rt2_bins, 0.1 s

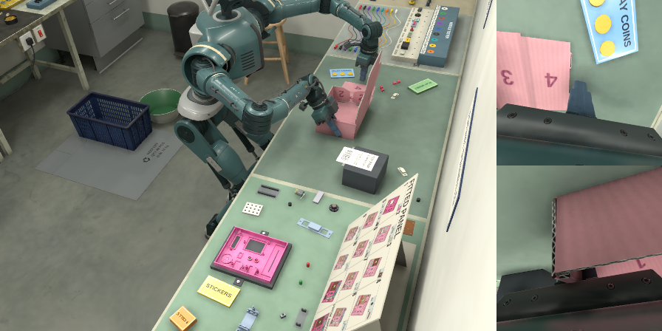R 489 -107 24, 58 -1 -82, 2 100 0, 9. L 485 265 24, -7 -1 -100, 17 99 -2, 0. Base. Camera 791 -1419 1082, -34 66 -67, 91 40 -6

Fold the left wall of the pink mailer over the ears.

0 128 128 128 128 128 128 241 128 128 128 128 128 128 254 128 128 128
